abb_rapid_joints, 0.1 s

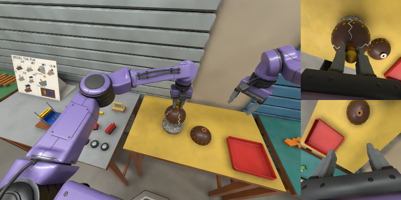R joints 133 39 48 84 92 101 -141, 558 -264 1085, 0 0 -100, 64 77 0, 70. L joints 102 9 81 67 -43 -106 -74, 561 -5 1005, 0 0 -100, 26 -97 0, 27. Torso joints 749. Base. Head 16 46. Camera 126 22 1467, 67 19 -72, 27 -96 0
T_ROB_R: MoveAbsJ [132.9,39.1,48.3,83.5,91.8,101.1,-140.7], vmax, fine, tool0;
T_ROB_R: g_MoveTo 70.5;
T_ROB_L: MoveAbsJ [101.6,8.6,80.8,66.8,-42.7,-106.3,-74.4], vmax, fine, tool0;
T_ROB_L: g_MoveTo 26.9;
Set_torso [749.3];
Set_base [0.0,0.0,0.0];
Set_head [15.9,45.8];

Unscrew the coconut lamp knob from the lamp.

T_ROB_R: MoveAbsJ [132.8,38.8,48.3,83.1,91.9,101.3,-141.0], vmax, fine, tool0;
T_ROB_L: MoveAbsJ [106.2,7.7,73.3,66.9,-38.4,-100.5,-41.9], vmax, fine, tool0;
T_ROB_L: g_MoveTo 17.1;
Set_torso [748.4];
